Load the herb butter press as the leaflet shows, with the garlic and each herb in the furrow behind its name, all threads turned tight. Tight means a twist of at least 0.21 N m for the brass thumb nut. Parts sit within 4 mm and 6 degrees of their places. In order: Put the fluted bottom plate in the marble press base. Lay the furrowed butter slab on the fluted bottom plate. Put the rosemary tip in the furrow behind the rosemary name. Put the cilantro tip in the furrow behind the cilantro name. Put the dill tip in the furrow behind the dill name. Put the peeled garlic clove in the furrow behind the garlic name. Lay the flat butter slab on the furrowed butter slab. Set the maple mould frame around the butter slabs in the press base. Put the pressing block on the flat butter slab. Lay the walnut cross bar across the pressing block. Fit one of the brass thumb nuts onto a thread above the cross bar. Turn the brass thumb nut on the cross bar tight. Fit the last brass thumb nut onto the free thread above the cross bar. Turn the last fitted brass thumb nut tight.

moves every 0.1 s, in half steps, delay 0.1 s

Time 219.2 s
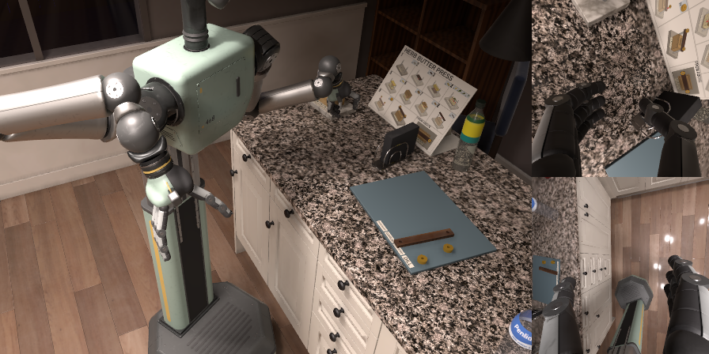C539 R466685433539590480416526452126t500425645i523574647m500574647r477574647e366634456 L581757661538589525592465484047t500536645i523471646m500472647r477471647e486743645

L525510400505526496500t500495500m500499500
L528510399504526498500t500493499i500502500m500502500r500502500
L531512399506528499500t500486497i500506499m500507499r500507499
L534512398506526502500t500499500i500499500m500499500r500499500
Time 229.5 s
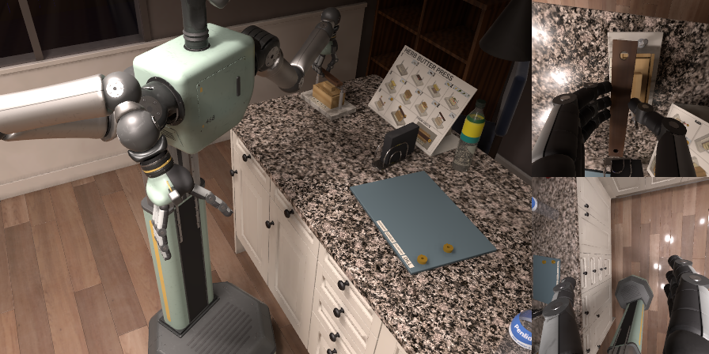C539 R467685434539590480416526452126t500425645i523574647m500574647r477574647e366634456 L565753741496600501587503548023t500520644i523480646m500480646r477480646e526721665

L497518505
L498504499
hold
hold
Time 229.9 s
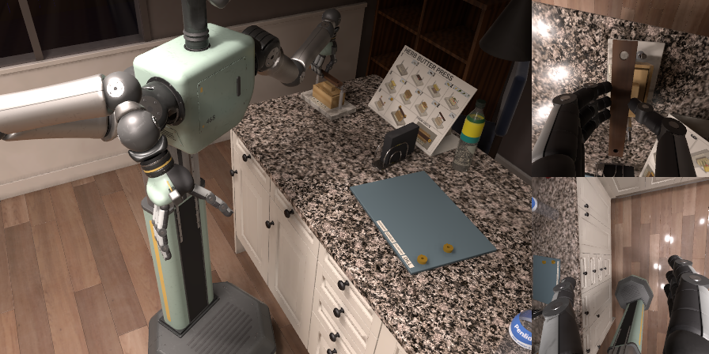C539 R467685434539590480416526452126t500425645i523574647m500574647r477574647e366634456 L565756744493600501585505552023t500520644i523480646m500480646r477480646e526719667

hold
hold
L497498498
L498496496
hold
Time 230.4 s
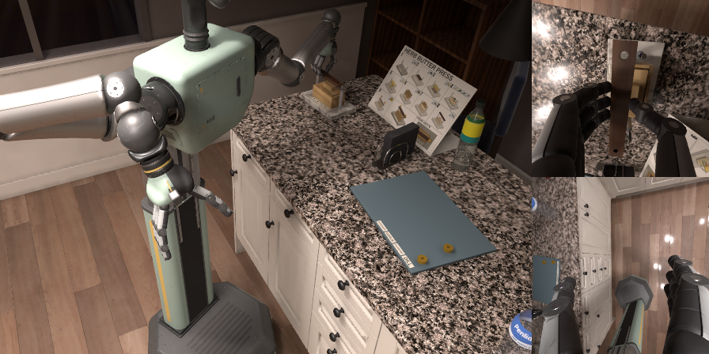C539 R467685434539590480416526452126t500425645i523574647m500574647r477574647e366634456 L565756744493600501585505552023t500520644i523480646m500480646r477480646e526719667

hold
hold
L499498502
L502500504
L507500504
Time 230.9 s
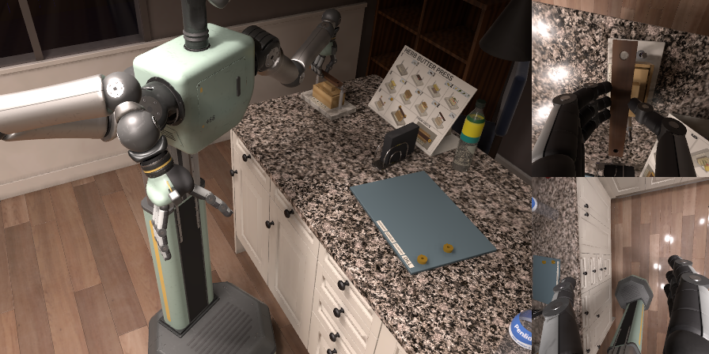C539 R467685433539590480416526452126t500425645i523574647m500574647r477574647e366634456 L565756744494600501585505552023t500520644i523480646m500480646r477480646e526719667

L507500504
L507500504501498498500
L507500504
L507498504
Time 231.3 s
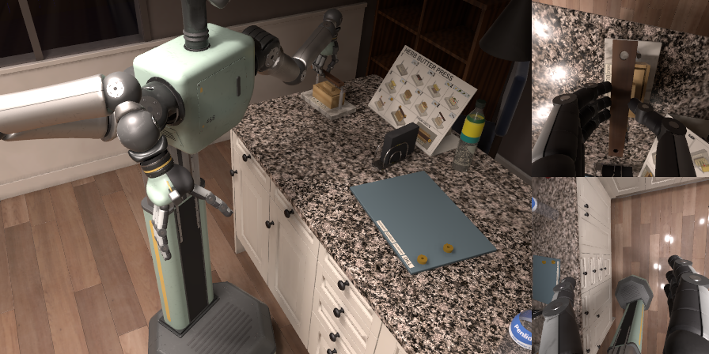C539 R467685434539590480416526452126t500425645i523574647m500574647r477574647e366634456 L567757745494600501585505553023t500520644i523480646m500480646r477480646e528718668

L506498506
L506500506
L507500504
L507500504
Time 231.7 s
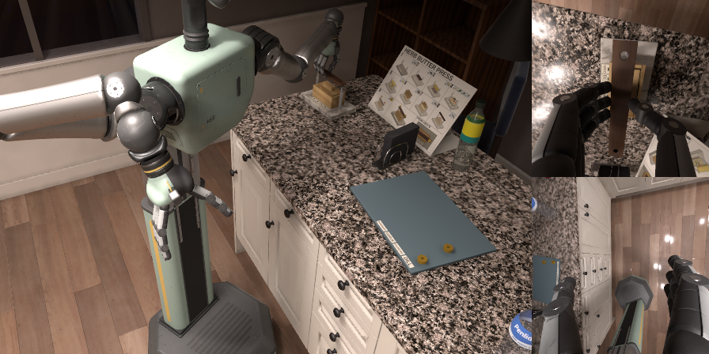C539 R467685434539590480416526452126t500425645i523574647m500574647r477574647e366634456 L569757747494600501585504553023t500520644i523480646m500480646r477480646e529715669

L507500504
L503502502
L500506500
L498508499
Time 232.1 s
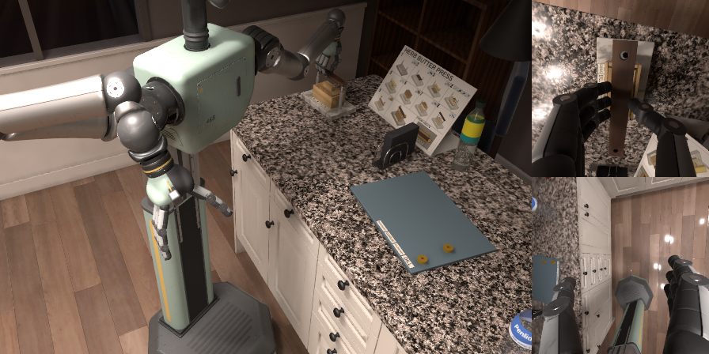C539 R467685434539590480416526452126t500425645i523574647m500574647r477574647e366634456 L571758748494600501585504553023t500520644i523480646m500480646r477480646e530714670

L498508499
L498508499
L497510498
L497510498
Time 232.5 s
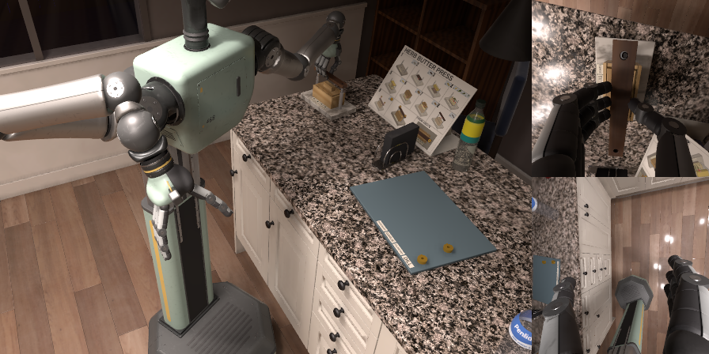C539 R467685434539590480416526452126t500425645i523574647m500574647r477574647e366634456 L571760748494600501585504553023t500520644i523480646m500480646r477480646e530714669

L498508499
L498508499
L498508499
L497508498
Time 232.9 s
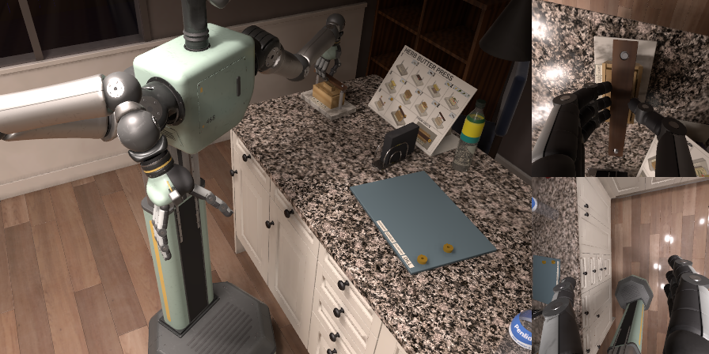C539 R467685434539590480416526452126t500425645i523574647m500574647r477574647e366634456 L571763748494600501585504553023t500520644i523480646m500480646r477480646e530714669

L497508498
L498508499
L498508499
L497508498
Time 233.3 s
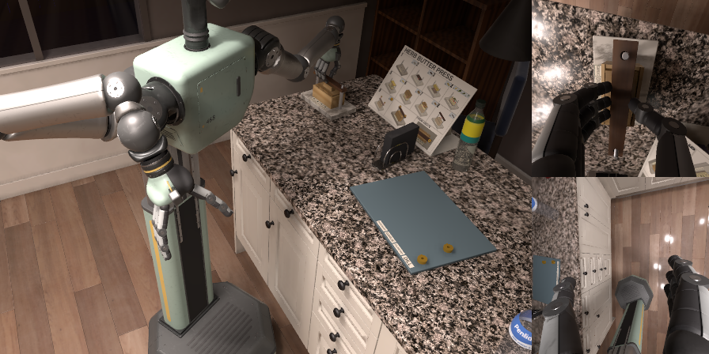C539 R467685434539590480416526452126t500425645i523574647m500574647r477574647e366634456 L571765748494600501585504553023t500520644i523480646m500480646r477480646e530715669

L497508498
L498506499
hold
hold
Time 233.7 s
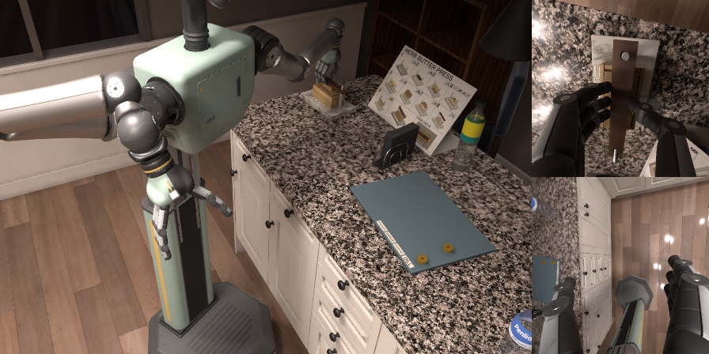C539 R467685433539590480416526452126t500425645i523574647m500574647r477574647e366634456 L571767748494600501585504553023t500520644i523480646m500480646r477480646e530715669

hold
Lt500485495i500509498m500509498r500505499
Lt500492499i500501501m500501501r500497502
Lt500514507i500484505m500481506r500468505
Lt500540506i500459504m500466505r500440496
L496502500t500549501i500453499m500457501r500435487
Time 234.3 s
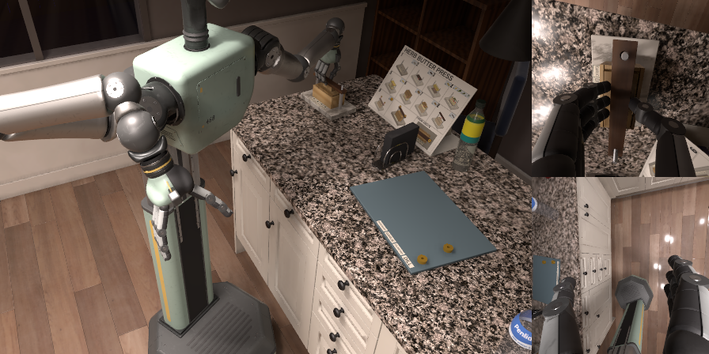C539 R467685433539590480416526452126t500425645i523574647m500574647r477574647e366634456 L571767748494600501585504553029t500522646i523476648m500476648r477472650e531715669

Lt500543495i500468496m500467496r500455484
Li500481495m500477495
Lm500488496r500487491
Lr500489492
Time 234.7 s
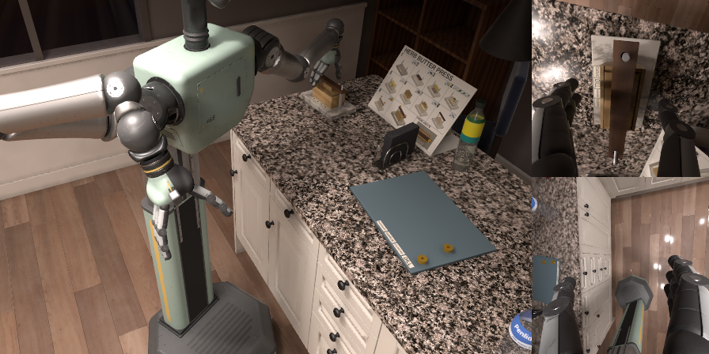C539 R467685434539590480416526452126t500425645i523574647m500574647r477574647e366634456 L570767748494600501585504553120t500570647i523432648m500432649r477408638e530715669

L498496499501500498500t500501499i500501500m500500499
L498486499505500496500t500497500i500505500m500504500
L497474498511500493500t500493500i500509500m500508500
L497456498516500489500t500491499i500510499m500510499
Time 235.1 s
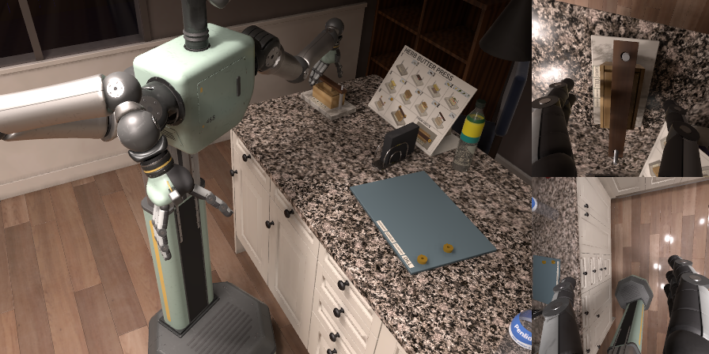C539 R467685434539590480416526452126t500425645i523574647m500574647r477574647e366634456 L571766748496600503585502553126t500573646i523430647m500429647r477399631e530716668

L496442495524500484500t500490499i500510499m500510499
L495434492528502482500t500492499i500510499m500510499
L498434489528504482500t500493500i500510500m500510500
L502438482527510484500t500494499i500511500m500511500
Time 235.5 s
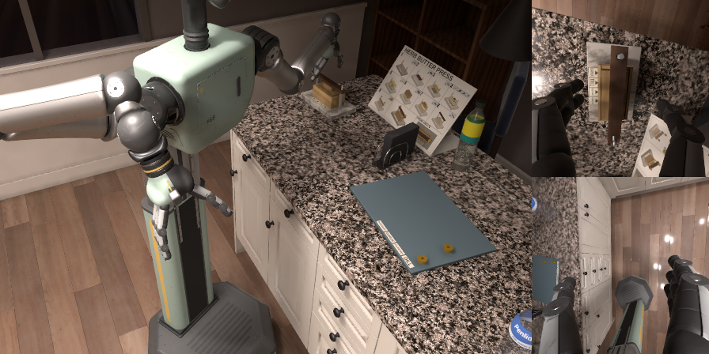C539 R467685434539590480416526452126t500425645i523574647m500574647r477574647e366634456 L570755747506598520585484551102t500562645i523443646m500442646r477399631e525726662

L507446474526516485500t500493500i500511501m500511501
L512460465523522491500t500492499i500511500m500511500
L519468455519526496500t500491500i500511500m500511500
L520480449516528501500t500491500i500512500m500512500
